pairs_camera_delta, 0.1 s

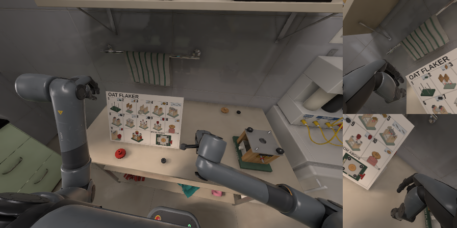R 132 156 584, 0 68 73, 20 -72 67, 28, tips 17 16 124, 26 77 125, 6 44 75, -13 40 67. L -345 -87 536, -5 40 92, 9 91 -39, 14, tips 16 -31 123, 25 -62 124, 6 -62 124, -13 -40 66. Base. Camera 648, 0 -68 -73

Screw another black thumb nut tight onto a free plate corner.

R: position x=-48 y=+18 z=+1 rotation rx=+0.1 ry=-1.7 rz=-1.9 grip=-1 thumb thumb_x=+0 thumb_y=+0 thumb_z=+0 index index_x=+0 index_y=+0 index_z=+0 middle middle_x=+0 middle_y=+0 middle_z=+0 ring ring_x=+0 ring_y=+0 ring_z=+0 | L: position x=+0 y=+0 z=+0 grip=+1 thumb thumb_x=+0 thumb_y=+1 thumb_z=+0 index index_x=+0 index_y=+0 index_z=+0 middle middle_x=+0 middle_y=+0 middle_z=+0 ring ring_x=+0 ring_y=+0 ring_z=+0 | base forward=+0 left=+0 turn_left=+0.0
